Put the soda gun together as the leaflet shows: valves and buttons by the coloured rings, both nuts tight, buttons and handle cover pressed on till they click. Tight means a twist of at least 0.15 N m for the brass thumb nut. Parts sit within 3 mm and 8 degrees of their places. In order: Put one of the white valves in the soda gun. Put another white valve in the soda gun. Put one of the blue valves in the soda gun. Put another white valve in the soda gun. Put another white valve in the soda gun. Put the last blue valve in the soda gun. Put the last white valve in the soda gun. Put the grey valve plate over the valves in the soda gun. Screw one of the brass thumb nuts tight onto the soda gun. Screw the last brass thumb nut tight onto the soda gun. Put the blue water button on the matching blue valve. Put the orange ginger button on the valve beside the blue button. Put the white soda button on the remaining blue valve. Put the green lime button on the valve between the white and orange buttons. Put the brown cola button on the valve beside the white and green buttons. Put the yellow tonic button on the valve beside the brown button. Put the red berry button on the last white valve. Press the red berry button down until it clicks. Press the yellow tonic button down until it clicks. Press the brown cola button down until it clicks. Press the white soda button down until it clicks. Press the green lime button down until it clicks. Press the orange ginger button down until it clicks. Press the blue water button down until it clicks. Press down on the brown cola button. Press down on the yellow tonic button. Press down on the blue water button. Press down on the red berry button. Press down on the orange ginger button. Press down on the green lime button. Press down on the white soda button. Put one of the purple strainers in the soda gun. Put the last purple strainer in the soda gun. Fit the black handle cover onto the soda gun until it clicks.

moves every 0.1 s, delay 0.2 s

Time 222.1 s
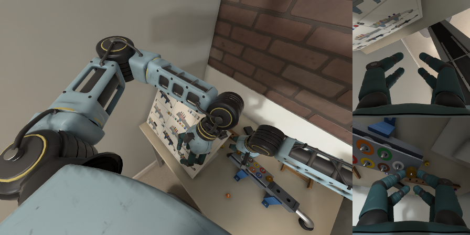C553 R572632307516594530412500548017t518484631i519517631m481512629r481489629e613568233 L508605290467594493523501403030t518523631i519477631m481477631r481523631e462545333

Rt500503499i500496499
R499498500t500501500i500498500
R499496500500498500500t500499500i500501500m500501500
R497491500500486500500t500497500i500503500m500503500r500497500
R496486500500471500500t500495499i500505499m500505500r500495500
R494487500500453500500t500494499i500506500m500507501r500491501
R493492500500439500500t500496500i500503500m500507501e511485481
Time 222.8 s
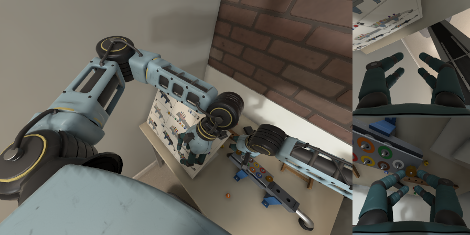C553 R572631307514594531410500543022t518481632i519519631m481514629r481487629e613567233 L508605290467594493523500403030t518523631i519477631m481477631r481523631e462545333

R492497498500430500500m500505501r500494501
R492499498501425500500m500504501r500496501
R493500496501422500500
R493499496501421500500
R494499494501423500500
